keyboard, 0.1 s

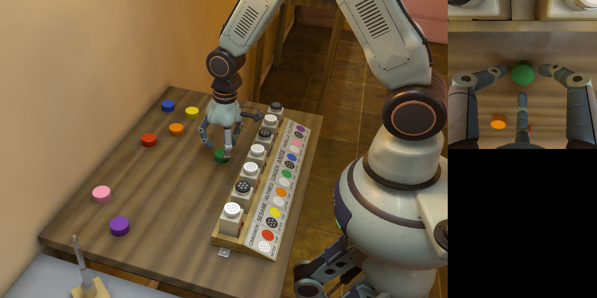R 21 678 886, 0 100 0, -74 0 -67, 56, tips 0 -35 147, 31 18 146, -31 18 147. Base. Camera 1570, 2 61 79, 100 -4 0

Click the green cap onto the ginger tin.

> f6 s1 x10 thumb 0 3 0 index -2 -1 0 middle 2 -1 0
